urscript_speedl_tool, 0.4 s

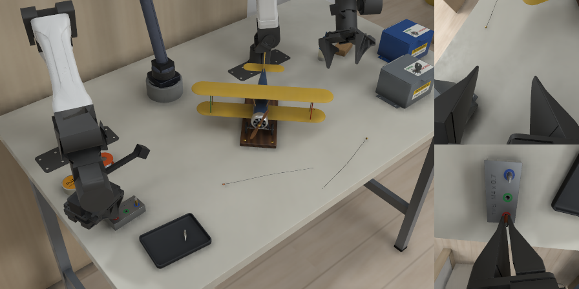R -212 828 724, 0 100 -1, 85 0 -52, 5. L 328 757 1185, 1 68 -74, -83 42 37, 75. Camera 1665, 0 66 75, 100 0 0

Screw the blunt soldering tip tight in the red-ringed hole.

speedl(in_tool([0.001, -0.003, 0.000, 0.01, -0.01, 1.93]), a=5) # right
rq_move(240) # right
speedl(in_tool([0.000, 0.000, 0.000, 0.00, 0.00, 0.00]), a=5) # left
rq_move(0) # left
